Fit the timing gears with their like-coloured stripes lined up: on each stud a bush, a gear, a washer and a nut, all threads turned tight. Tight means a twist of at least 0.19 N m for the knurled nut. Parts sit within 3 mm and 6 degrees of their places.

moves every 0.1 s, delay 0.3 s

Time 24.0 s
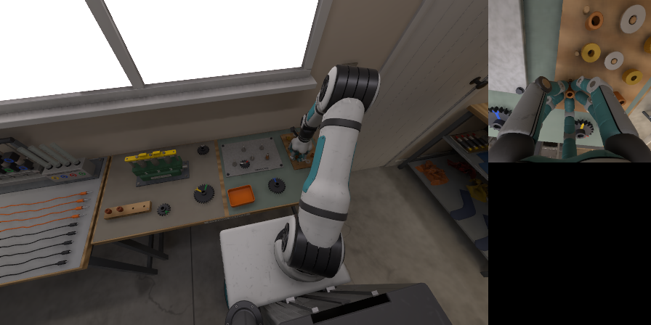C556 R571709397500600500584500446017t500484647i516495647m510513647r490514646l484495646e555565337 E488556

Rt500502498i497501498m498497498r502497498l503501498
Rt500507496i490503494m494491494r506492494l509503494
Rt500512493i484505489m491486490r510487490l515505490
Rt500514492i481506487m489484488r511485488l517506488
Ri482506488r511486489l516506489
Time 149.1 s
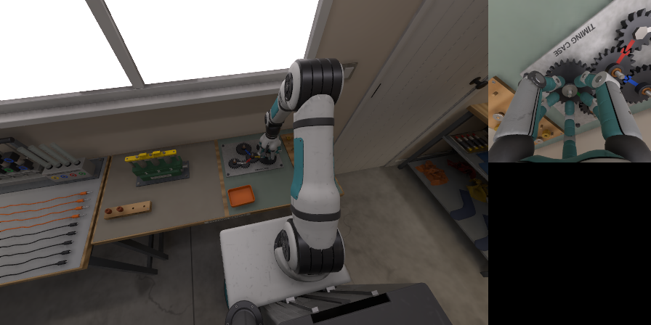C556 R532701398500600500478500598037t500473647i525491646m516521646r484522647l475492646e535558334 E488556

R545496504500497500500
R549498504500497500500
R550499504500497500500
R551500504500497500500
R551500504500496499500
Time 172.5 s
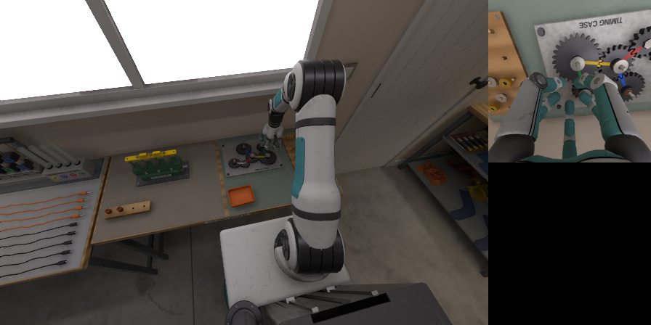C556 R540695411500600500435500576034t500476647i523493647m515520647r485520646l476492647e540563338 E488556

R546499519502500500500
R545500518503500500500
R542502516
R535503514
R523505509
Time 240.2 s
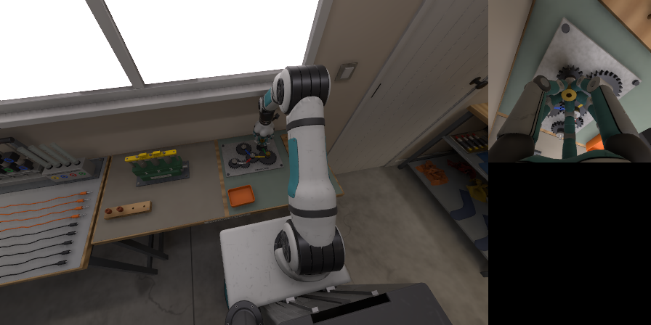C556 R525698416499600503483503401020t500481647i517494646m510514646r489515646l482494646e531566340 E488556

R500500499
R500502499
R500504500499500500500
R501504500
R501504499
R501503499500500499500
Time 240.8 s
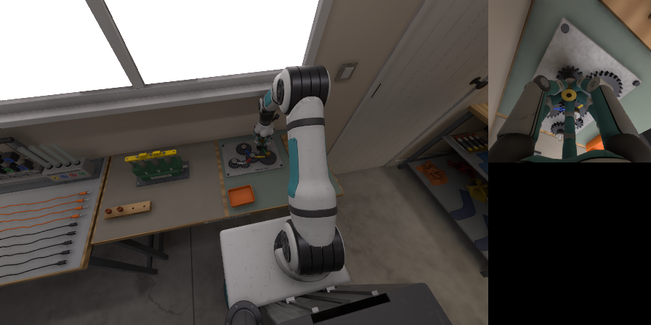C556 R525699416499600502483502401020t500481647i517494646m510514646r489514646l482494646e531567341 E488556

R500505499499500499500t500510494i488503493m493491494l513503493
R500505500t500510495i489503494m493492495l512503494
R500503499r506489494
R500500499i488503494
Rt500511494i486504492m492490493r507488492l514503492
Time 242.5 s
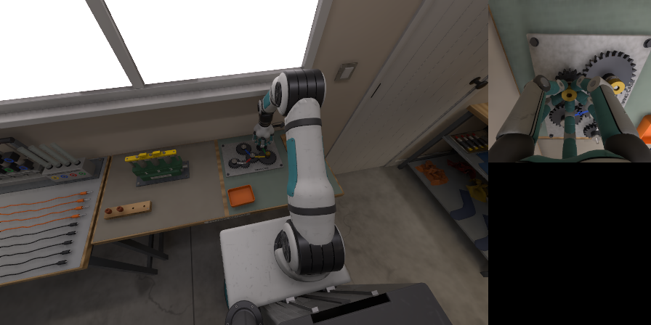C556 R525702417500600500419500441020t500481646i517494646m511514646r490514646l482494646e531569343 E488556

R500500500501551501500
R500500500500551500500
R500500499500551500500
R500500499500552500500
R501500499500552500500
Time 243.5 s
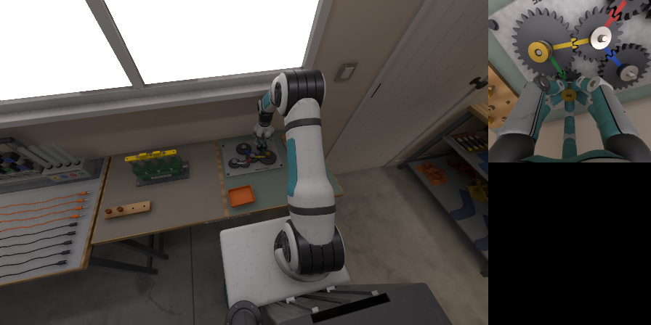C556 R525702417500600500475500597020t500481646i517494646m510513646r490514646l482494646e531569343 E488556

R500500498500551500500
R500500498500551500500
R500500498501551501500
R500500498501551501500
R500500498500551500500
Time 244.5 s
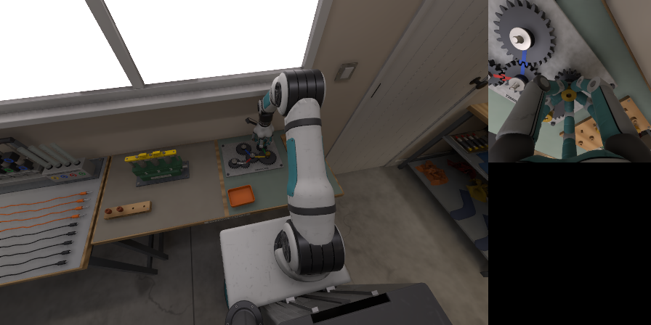C556 R525702417500600500599500488020t500482646i516495646m510514646r489514646l482494646e531569342 E488556

R499500499500548500500
R499500499500542500500
R499500499500529500500
R499500499501513501500
hold
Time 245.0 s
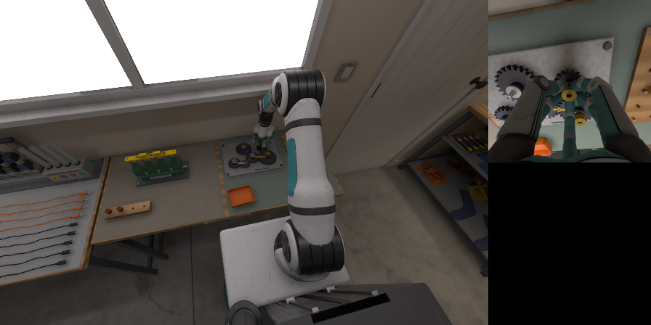C556 R525702417500600500549500413020t500482646i517494646m510514646r490515646l482494646e531570343 E488556

R499500499500500500500
hold
hold
R500499499
hold
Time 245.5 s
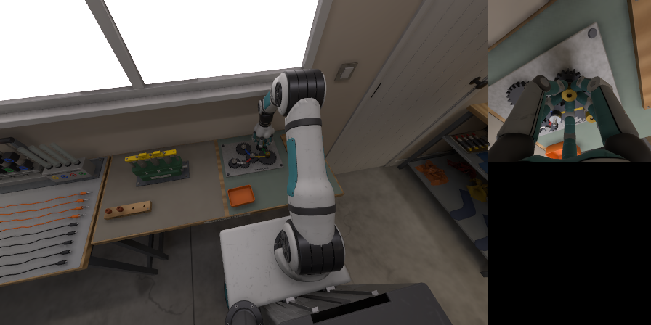C556 R525702417500600500532500405020t500482646i517494646m510514646r490515646l482494645e531569343 E488556

hold
Rr508484490l517503491
R500499499500500500500
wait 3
R500500499500501500500t500509495i488503493m493491494r506489493l512503494
R499500500500500500500t500503499i496501499m498497499r502497499l504501499
R499500500500494500500t500499500i501500500m500501500r500501500l499500500
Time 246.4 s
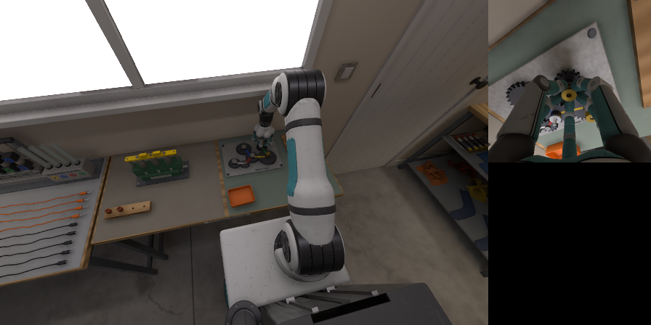C556 R525702416500600500532500405020t500481646i517494646m510514646r489514646l482494646e531569342 E488556

R499500499500485501500
R499501499500469501500i500499499m500500499r499500499
R500501499501455500500t500499499i500499499m501500499l499499499
R500499499501449500500t500496500i502498499m502501499r498503500l496499500
R500498499500449500500m502501499l497499500
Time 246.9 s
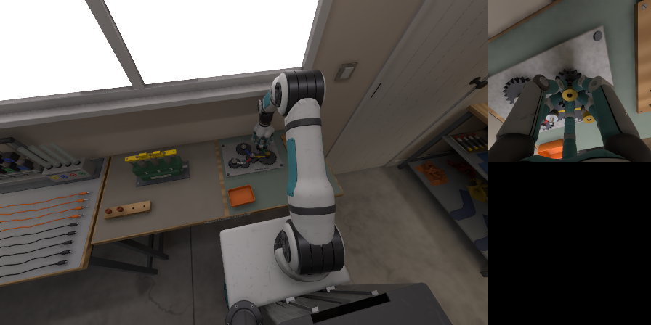C556 R525703417500600500554500416024t500480646i520494647m511517647r488516647l481494646e531570343 E488556

R501499500500449500500t500498500m502500499l499499500
R501499500500448500500
R501499499500448500500m501500500
R501499499500449500500i501500501m501502501r499501500l499500501
R501499499500449500500t500499501
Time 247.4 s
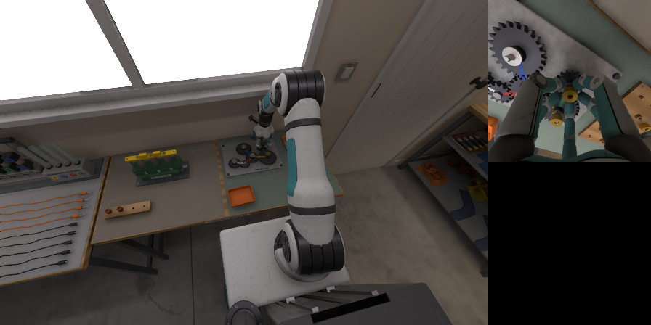C556 R525703417500600500600500498030t500477646i521493646m514518646r486519647l479493645e531570343 E488556

R501499499500448500500i502500501
R501499499500448500500l499500500
R501499499500449500500
R500499499500449500500
R500499499500449500500
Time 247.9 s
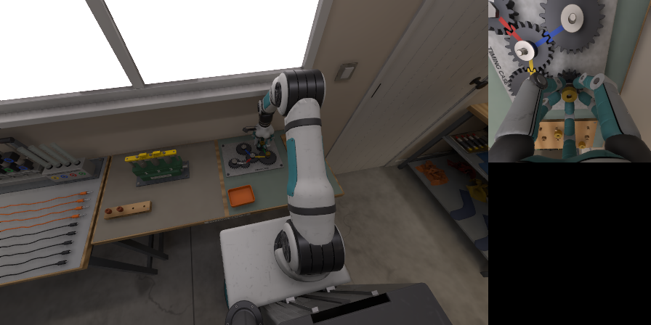C556 R525703417500600500556500583032t500476647i523493647m514519646r486520647l477492646e531569342 E488556

R501499499500449500500
R501499499500448500500
R501499499500448500500
R500499499500449500500
R501499500500449500500
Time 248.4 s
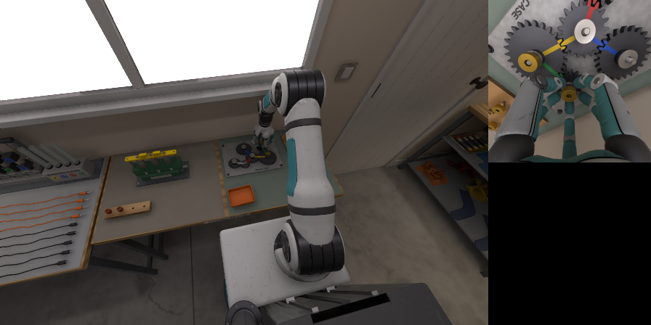C556 R525703416500600500462500592032t500476647i523493647m514519646r486520647l477492646e531569342 E488556

R501500499500448500500
R501500499500448500500
R500499499501449500500
R500499499501449500500
R501499499500449500500
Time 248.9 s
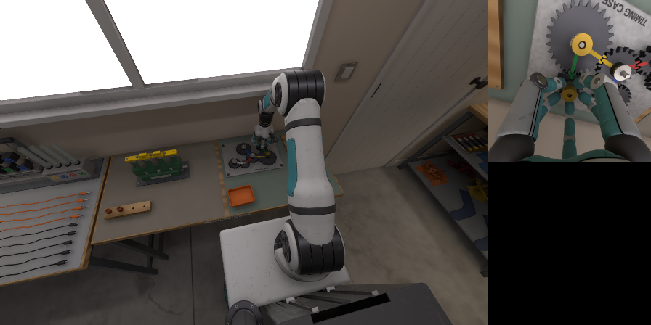C556 R525703416500600500402500519032t500476647i523493647m514519646r486520647l477492646e531570343 E488556

R501499499500448500500
R501499499500448500500
R501499499500449500500
R500499499500453500500
R500499499501459500500
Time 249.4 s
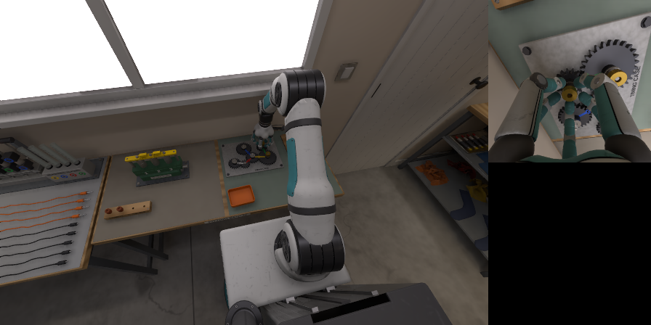C556 R525703416500600500430500428032t500476647i523493647m514519646r486520647l477492646e531570343 E488556

R501499500501473500500
R501499500500489500500
R501499499
hold
Rt500501500i499500500
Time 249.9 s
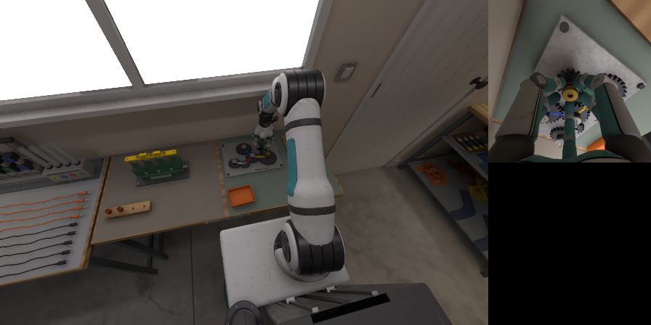C556 R525703417500600500485500401032t500476647i523493647m514519646r486520647l477492646e531570343 E488556

R501498499500501500500t500505500i496501500m498497500r503497500l503501500
R501497499500503500500t500505500i495501500m497497500r503496500l504501500
R501498499500507500500t500505500i495502500m497496500r503496500
R501499499500512500500t500506500i495502500m497496500r503496500l504502500
R500499499500526500500t500501499i499500499m497496500r503496500l504502500
R500499499500541500500t500500499i500500499m500500499r500499500l504502500
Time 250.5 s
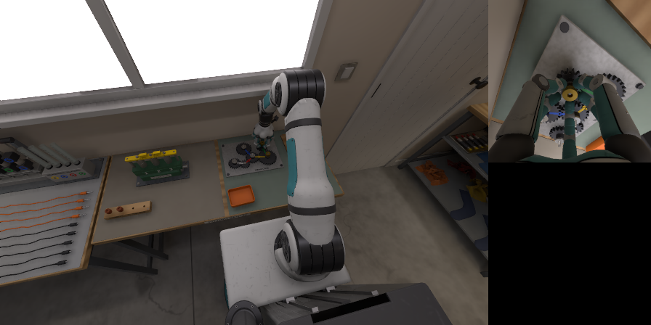C556 R525702416500600500483500402027t500479647i521493647m513518647r487518647l479493646e531569342 E488556

R500500498500549500500m500500499l502501500
R501500499500551500500t500509497i491504496m494493496r504493496l506502497
R501499499500551500500t500514494i484506492m490487492r509487491l513503492
R501499499500551500500t500517492i480508489m488484489r512484488l518503489
R500499499500552500500i482507490r512484489
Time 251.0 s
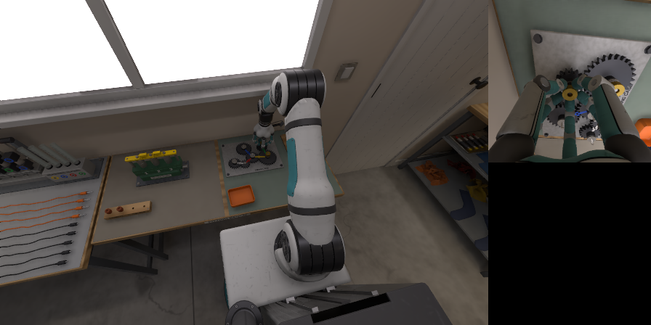C556 R525702416500600500424500435024t500479647i520493647m512516647r489515647l482495647e531569342 E488556

R500499499500552500500i482506490l518502490
R500499499501551500500
R500499498501551500500
R500499498500551501500
R500499499500551501500
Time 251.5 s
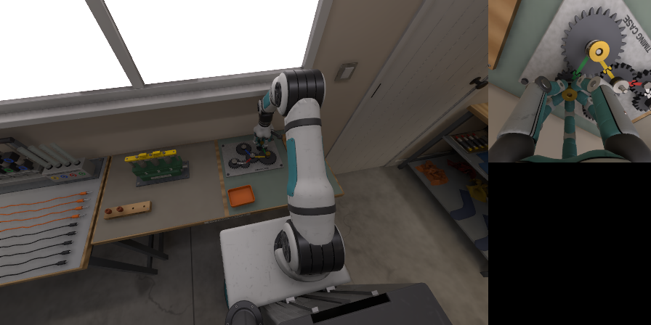C556 R525702416500600500404500528020t500482647i517494646m510514646r490514646l483496646e531569342 E488556

R500499499500552500500
R500499499500552500500
R500499498500551501500i483506491m490484490l519501489
R500499498500551501500
R500499499500551500500
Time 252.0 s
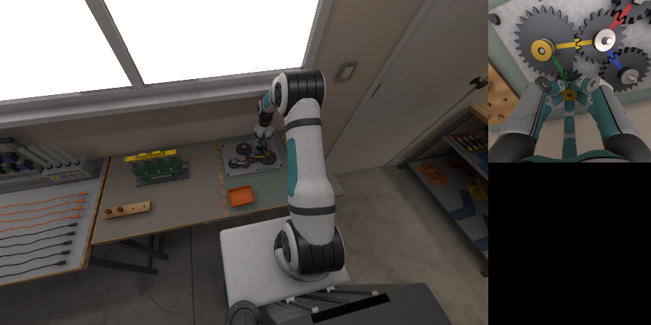C556 R525702416501600500470500595020t500482647i517494646m510515646r489514647l482496646e531569342 E488556

R500499499500551500500
R499499499501551500500
R499499499501552500500
R500499499500552500500
R500499499500551501500
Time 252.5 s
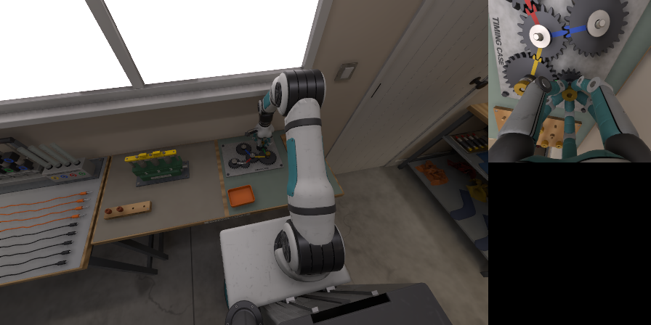C556 R525702416500600500562500578020t500482647i517495647m510515646r489514647l483496646e531569342 E488556

R500499499500551501500
R499499499500551500500
R499499499500551500500i483505490m490483489l519500490
R500499499500552500500
R500499499500552500500
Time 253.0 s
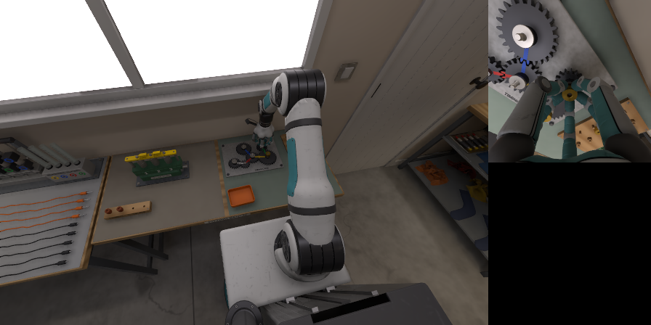C556 R525702416500600500600500491020t500482647i518495647m510515646r490515647l483496646e531569342 E488556

R500499499500548500500
R500499499500543500500
R500499499500532500500
R500499499500515500500
R500499499500504500500
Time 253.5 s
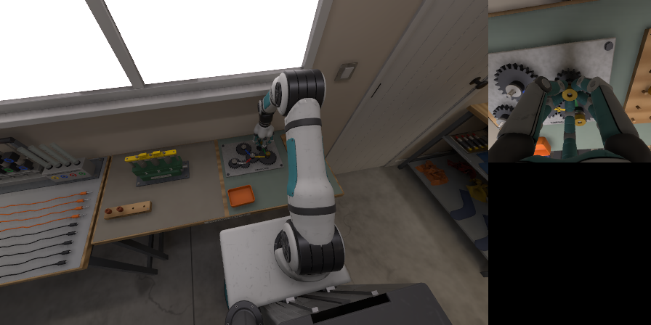C556 R525702416500600500551500414020t500482647i518494647m511514646r490514647l483495646e531569342 E488556

hold
hold
R500499500500501500500t500509496i490503495m494491494r506491495l511500495
Rt500501500i499500500m499499500r501499500l501500500
R500499499500495501500t500499500i501500500m500501500r500501500l499500500
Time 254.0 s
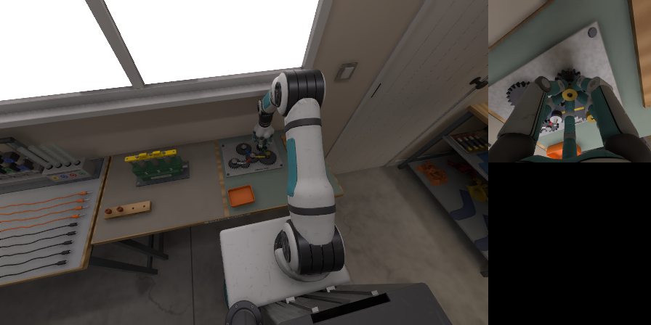C556 R525702416500600500531500405020t500482647i518494647m511514646r490514647l483495646e531569342 E488556

R500499499500485501500
R500500499500469500500t500499499i500500499m500500499r500500499l499499499
R501500499500455500500i500499499m501500499r499501499
R501499500500450500500t500495499i503498499m503502499r497504499l496498500
R501499500500449500500i504497499m504504499r496505499l495498500
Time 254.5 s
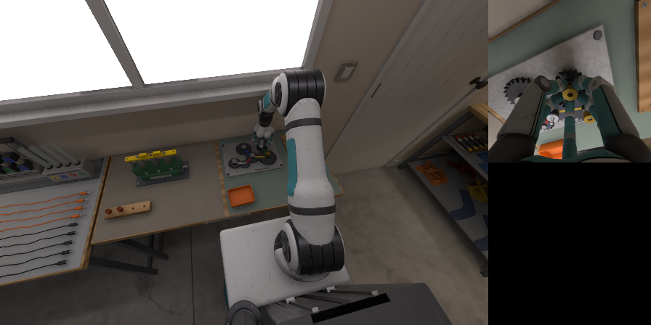C556 R525702416500600500553500415024t500480648i521494647m511517647r489516647l482495646e531569342 E488556

R500499499500448500500i503498500m504504500r497504500l496498501
R501499499500448500500t500499500i501500500m501502500r499502500
R501499499500448500500
R501499499500449500500
R501499499500449500500r500500501
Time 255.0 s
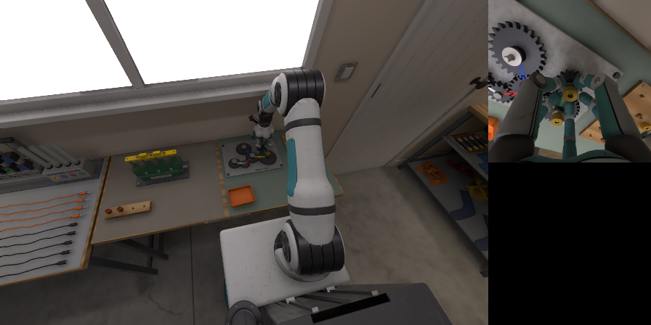C556 R525703416500600500600500497034t500475647i524492646m515521646r486520646l477493647e531569342 E488556

R501499499500448500500m500499501
R501499499500448500500
R501499500500449500500
R500499500500449500500
R500499499500448500500
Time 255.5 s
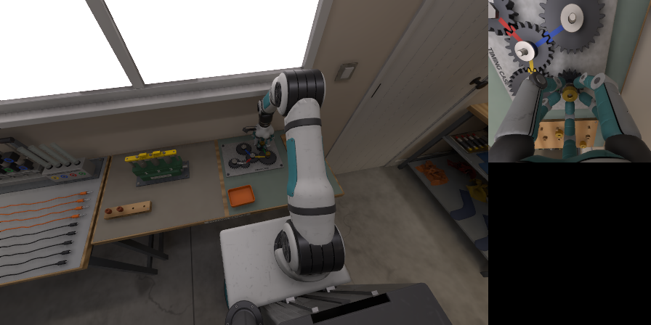C556 R525703416500600500557500582034t500475647i523493646m515520647r486520647l477493647e531569342 E488556

R501499499500448500500
R501499499500449500500
R501499499500449500500
R500499499500448500500
R500499499500448500500
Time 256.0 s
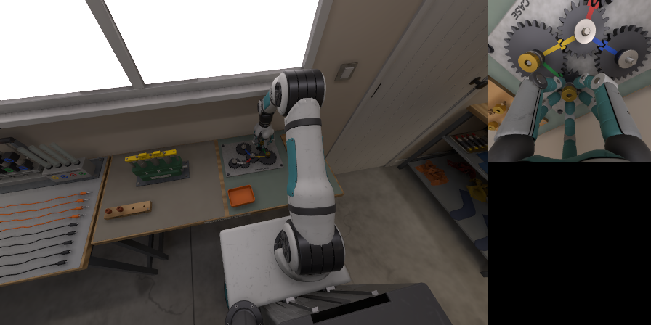C556 R525703416500600500463500593034t500475647i523493646m515520647r486520647l477493647e531569342 E488556

R501499499500448500500
R501499499500449500500
R501499500500449500500
R501499499500448499500
R501499499500448499500
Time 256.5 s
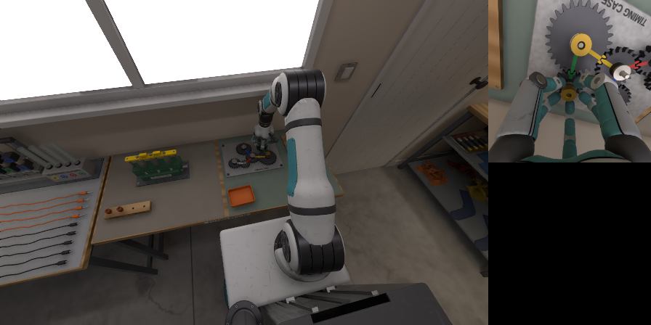C556 R525702416500600500402500520034t500475647i523493646m515520647r486520647l477493647e531569342 E488556

R500499499500449500500
R500499499500449500500
R501499499500449500500
R501499499500452500500
R501499499500458500500
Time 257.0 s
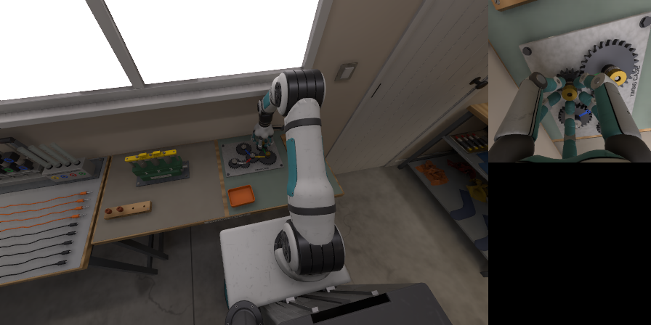C556 R525702416500600500430500429034t500475647i523493646m515520647r486520647l477493647e531569342 E488556

R501499499500473500500
R501499499500490501500
hold
R501499499500500500500
hold
